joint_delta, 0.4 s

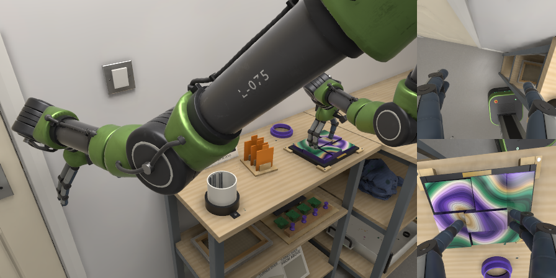R joints 35 2 89 -38 -79 -106, 384 -514 49, 0 0 -100, 28 96 0, 81, tips 0 -50 145, 12 48 147, -12 48 147. L joints 8 38 52 41 -95 70, 703 226 150, 16 -4 -99, -19 -98 1, 126, tips 0 75 145, 12 -74 147, -12 -74 147. Torso joints 777. Base. Camera 61 506 633, 57 -66 -50, -77 -64 -3

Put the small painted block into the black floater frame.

R481438594469526574516t500491500i500509500m500509500 L500499502500499500500 B500500500
